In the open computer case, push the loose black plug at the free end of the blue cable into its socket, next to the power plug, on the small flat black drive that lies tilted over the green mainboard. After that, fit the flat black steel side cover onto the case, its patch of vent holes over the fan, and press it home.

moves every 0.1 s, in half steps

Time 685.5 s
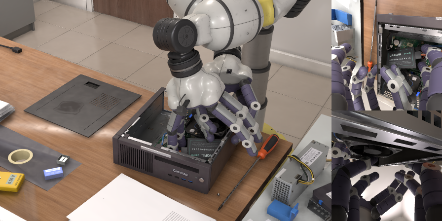C534 R543707536492550414600505494046t529463735i529534734m471538735r471462734e487628702 L536712528535593491414536536202t529613736i529385734m471385735r471616735e595632613

Rt500500499i500498499 Lt500503499
Ri500499499
Ri500499500 Lt500503499
Ri500499500
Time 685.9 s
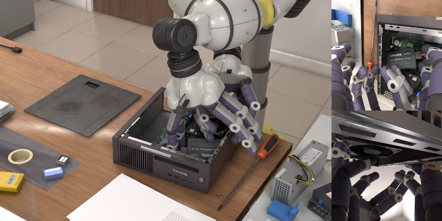C534 R543707536492550414600505494047t529462734i529535734m471538735r471462734e487628702 L536712528535593491414536536202t529614735i529385734m471385735r471616735e595633613

Rt501501500i500500501 Lt500503499
hold
R500502500t501500501i500501500
Rt500500501
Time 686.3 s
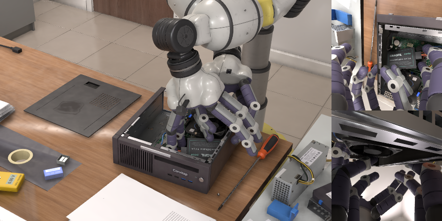C534 R543707536492550414600505494047t530463734i529536735m471538735r471462734e487628702 L536712528536593491414536536202t529616734i529385734m471385735r471616735e595633613

Ri500501500
Ri500501500
Ri500501500 L500502500
Rt500499500 L500504500501502502500
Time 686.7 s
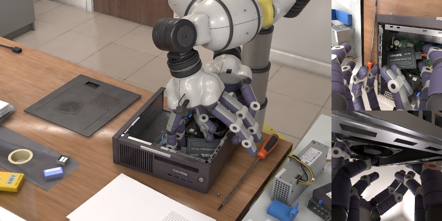C534 R543707537492550414600506494048t529463735i529537734m471538735r471462734e487627702 L536712528536593491414536536202t529616734i529385734m471385735r471616735e595633613

R499502498i500501500
R499504498 L503506500501500502500
L503504500
L503506500t500499500
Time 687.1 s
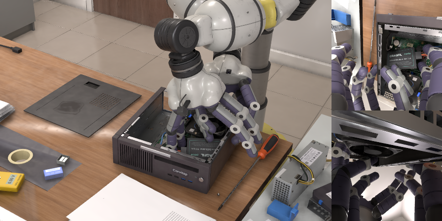C534 R543707536492550414600506494049t529463735i529538734m471538735r471462734e487628702 L536712528534594491414535537202t529617734i529385734m471385735r471616735e598634611

L503506500
Rt501499500 L506506501
R499502498
L506508501t500499501
